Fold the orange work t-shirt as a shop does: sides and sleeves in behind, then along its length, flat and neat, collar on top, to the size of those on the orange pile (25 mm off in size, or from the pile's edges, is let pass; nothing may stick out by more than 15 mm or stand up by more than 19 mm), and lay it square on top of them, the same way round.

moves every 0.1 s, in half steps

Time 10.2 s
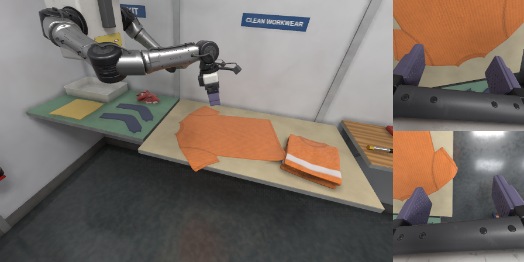C534 R523583427527596498494499400094e432546407 L524605529521597485440501420094e461593589

B499472499
B499485500
hold
hold
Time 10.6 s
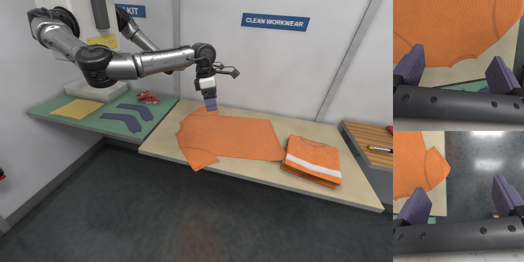C534 R521583419527596498494499400094e429546399 L522605521521597485440501420094e458593581

hold
hold
hold
hold
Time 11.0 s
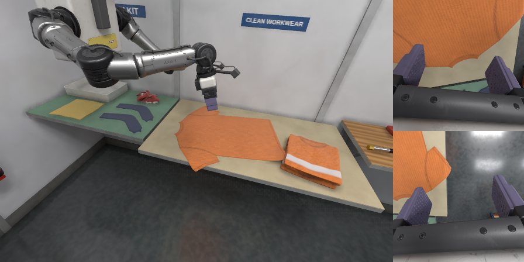C534 R521583420527596498494499400094e430546400 L522605522521597485440501420094e458593581

hold
R495512509498494501460 L496510506500494500460
R492524517498486501460 L493518514499488503460
R488532523499482503460 L491524519499484503460
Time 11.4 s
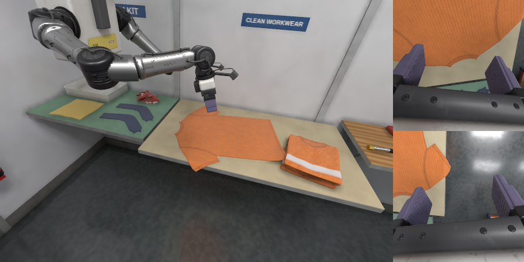C534 R520586422527596499501498400093e429548400 L521608524521597486445500417092e457594582

R488534523499482503500 L491526519499482503500
R488538526496480502460 L491528519499482503460
R487540528496478502460 L491530524500480504462
R486542531497474503500 L490532527500478504500
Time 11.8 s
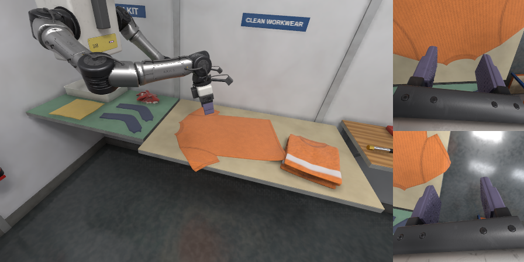C534 R517593427526597500515497401062e428552400 L520613528521597488456498410060e453598584

R486544533497474503500 L488536526500476504500
R485548533497472503500 L488538526500474504500
R484552536497472503500 L487538528500474504500
R482552537495470504500 L486540531499474503500
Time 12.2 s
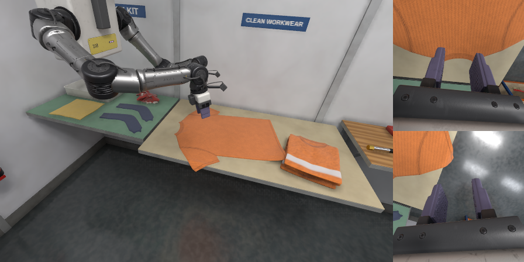C534 R513605436522597503538495408040e428557402 L517622535519598492476497403040e448602586

R481556540495468503500 L486542531499472503500
R481556540496468502500e501520511 L486544533498470505500
R481558540497468503500e501518513 L486546533498470505500
R482558541495466504500 L485546533498470505500
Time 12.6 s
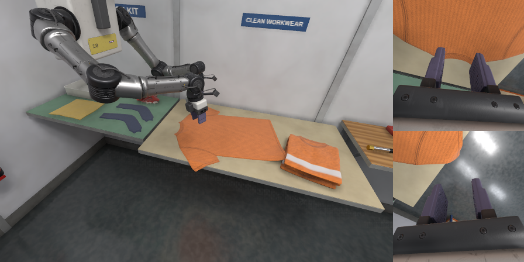C534 R509618444519598505560493420040e428562404 L513632542517598495499495400040e441606589

R478562543495466504500 L483546534498470505500
R478562543495466504500 L483546534500468504500
R480560542495466504500 L483548534501468506500
R480562542495464504500 L485548533499468507500
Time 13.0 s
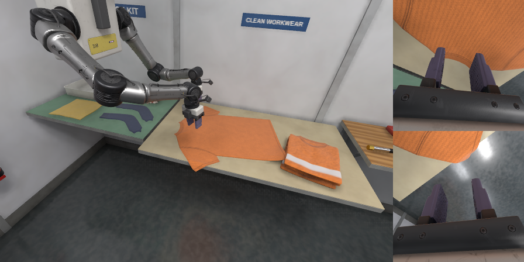C534 R505630453515599506577493436040e429568410 L510641549514599497520494402040e434610590

R480562542495464504500 L485546535498468505500
R480562542495466504500 L484546536500468504500
R480560542496466502500 L483546534500470504500
R479560540495466503500 L484546532498470505500
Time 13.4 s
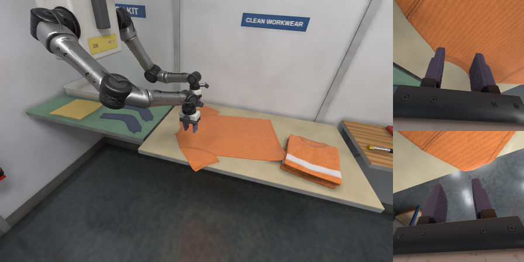C534 R500645463510599506592493462040e430574417 L506653557510599499546495411040e428613591

R479558540495466504500 L484546532498470505500
R481556540495468504500 L486544533500470504500
R482554537497470503500 L486542531500472504500
R482552537497470503500e507516539 L485540529500472504500
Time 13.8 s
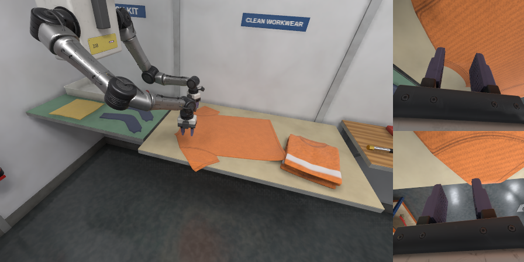C534 R495658472505600505599495486040e431579425 L503663564506600500565496424040e423615590

R483552534496470502500 L487538528499474503500
R485548533496472502500 L488536527499476503500
R484546532495474504500 L488536526500476504500
R486542531496476502500 L487534524500478504500
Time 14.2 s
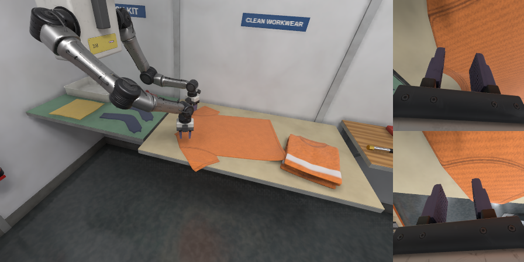C534 R492668479502600503600498507040e432583435 L500671570503600501578498437040e420617590

R487540528496478502500 L488530523499478503500
R487538524497480503500 L489528520499480503500
R488534523497480503500 L491526519499482503500
R491528519498482501500 L494522516499484503500
